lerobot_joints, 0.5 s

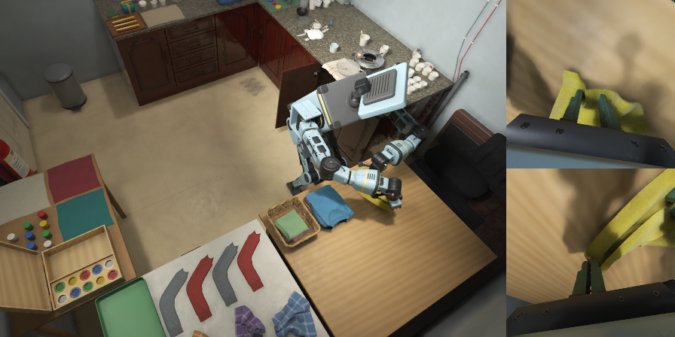R joints 128 17 -88 63 98 -77 -27, 671 -57 855, 13 29 -95, -95 30 -4, 4. L joints 119 11 -88 98 77 -83 107, 491 -48 780, 14 -14 -98, -33 93 -18, 30. Torso joints 276. Base. Camera 1040 -1101 2361, -49 27 -83, 45 89 3
{"right_j1.pos": 128.2, "right_j2.pos": 16.8, "right_j3.pos": -88.0, "right_j4.pos": 63.2, "right_j5.pos": 97.7, "right_j6.pos": -76.6, "right_j7.pos": -26.7, "right_grip.pos": 4, "left_j1.pos": 119.0, "left_j2.pos": 11.0, "left_j3.pos": -87.9, "left_j4.pos": 97.9, "left_j5.pos": 76.8, "left_j6.pos": -83.3, "left_j7.pos": 106.8, "left_grip.pos": 27, "t1.pos": 276.5, "forward.pos": 0.0, "left.pos": 0.0, "turn_left.pos": 0.0}

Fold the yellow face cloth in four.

{"right_j1.pos": 128.2, "right_j2.pos": 16.8, "right_j3.pos": -88.0, "right_j4.pos": 63.1, "right_j5.pos": 97.6, "right_j6.pos": -76.5, "right_j7.pos": -26.6, "right_grip.pos": 0, "left_j1.pos": 116.3, "left_j2.pos": 16.0, "left_j3.pos": -86.1, "left_j4.pos": 102.7, "left_j5.pos": 74.9, "left_j6.pos": -77.6, "left_j7.pos": 104.3, "left_grip.pos": 28, "t1.pos": 276.4, "forward.pos": 0.0, "left.pos": 0.0, "turn_left.pos": 0.0}
